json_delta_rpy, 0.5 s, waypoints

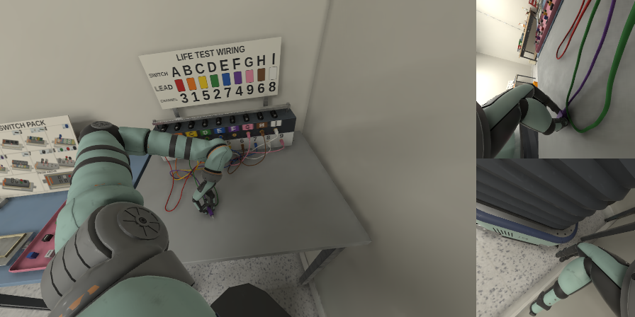R 57 -299 383, -21 -43 -88, 50 72 -47, 81, tips 13 -10 103, 18 89 104, 3 90 105. L 248 347 863, -12 -37 -92, 95 -31 0, 2, tips 13 -28 104, 13 -49 105, 5 -37 56. Base. Head 41 37. Camera 136 58 1349, 51 52 -68, 65 -76 -10

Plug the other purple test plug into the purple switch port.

{"right": {"position": {"x": 0.1, "y": 0.0, "z": 0.1}, "thumb": {"thumb_x": -0.1, "thumb_y": 0.1, "thumb_z": 0.0}, "index": {"index_x": 0.0, "index_y": -0.1, "index_z": 0.0}, "middle": {"middle_x": 0.0, "middle_y": -0.1, "middle_z": 0.0}}, "left": {"position": {"x": -35.2, "y": 22.9, "z": 32.4}, "rotation": {"roll": -0.1, "pitch": 0.0, "yaw": 0.5}, "grip": 0.00, "thumb": {"thumb_x": 1.0, "thumb_y": -7.0, "thumb_z": -2.0}, "index": {"index_x": 1.2, "index_y": 6.0, "index_z": -2.1}, "middle": {"middle_x": -0.1, "middle_y": 0.1, "middle_z": -0.6}}, "base": {"forward": 0.1, "left": 0.1, "turn_left": 0.0}}
